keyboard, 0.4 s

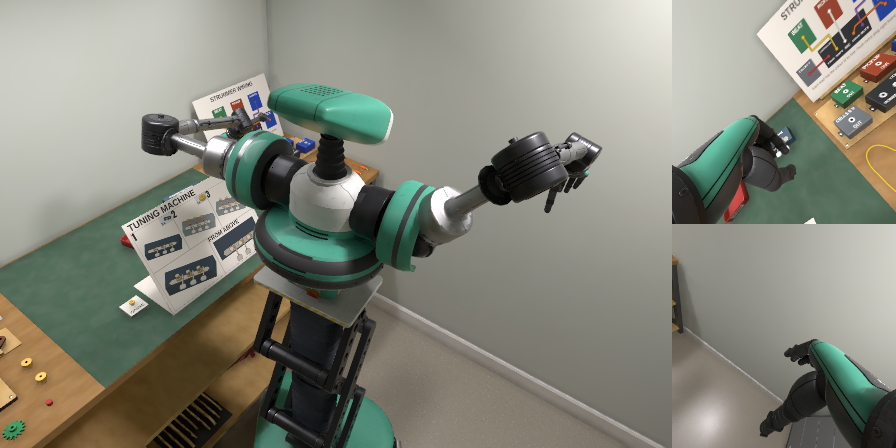R 596 674 988, 0 100 0, 50 0 87, 96, tips 15 -12 123, 21 106 124, 4 106 125, -13 107 122, -28 104 102. L -340 890 1465, 0 100 -1, 75 -1 -66, 8, tips 15 -30 124, 15 -63 126, 6 -44 74, -10 -40 66, -21 -39 60. Base. Camera 1092, 3 62 78, 100 -5 0

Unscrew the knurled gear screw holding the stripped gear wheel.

L> a101 f36 w6 q13 x1
